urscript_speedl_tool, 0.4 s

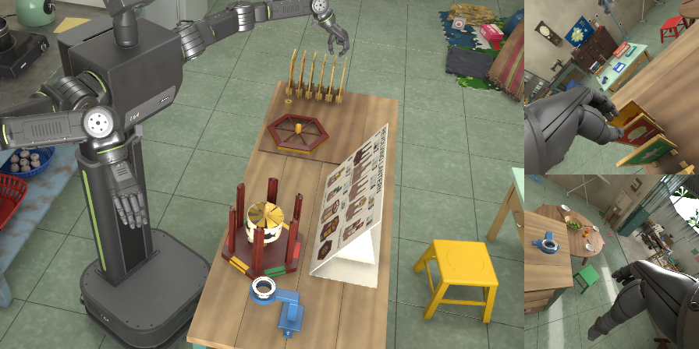R -237 902 872, 0 100 0, 53 0 -85, 81, tips 13 -10 103, 18 89 104, 3 90 105, -11 90 102, -24 88 86. L 340 1054 1865, 0 100 1, -98 0 20, 18, tips 13 -24 105, 20 -55 105, 5 -54 105, -9 -34 56, -18 -33 50. Base. Camera 2102, 4 67 74, 100 -6 0

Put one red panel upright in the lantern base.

speedl(in_tool([0.000, 0.000, 0.000, 0.00, 0.00, 0.00]), a=5) # right
rq_move(0) # right
set_thumb([0.000, 0.000, 0.000]) # right
set_index([0.000, 0.000, 0.000]) # right
set_middle([0.000, 0.000, 0.000]) # right
set_ring([0.000, 0.000, 0.000]) # right
set_little([0.000, 0.000, 0.000]) # right
speedl(in_tool([0.001, 0.002, 0.077, 0.01, 0.01, 0.01]), a=5) # left
rq_move(197) # left
set_thumb([0.000, 0.000, 0.000]) # left
set_index([0.000, 0.000, 0.000]) # left
set_middle([0.000, 0.000, 0.000]) # left
set_ring([0.000, 0.000, 0.000]) # left
set_little([0.000, 0.000, 0.000]) # left
set_base([0.000, 0.000, 0.000])
